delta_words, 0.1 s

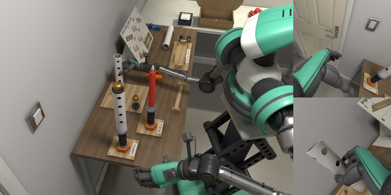R -155 960 1218, -88 26 -39, -40 0 92, 27, tips 15 16 124, 15 74 125, 7 43 71, -10 40 63, -21 40 57. L 26 771 451, -33 70 64, 88 -2 47, 96, tips 15 12 123, 21 -106 124, 4 -106 125, -13 -107 122, -28 -104 102. Base. Camera 1114, 1 70 71, 100 -1 0

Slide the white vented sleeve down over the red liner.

R up 7 close 15t502524495i503479495m500500498r500500498l500501498 L right 0 B500500500
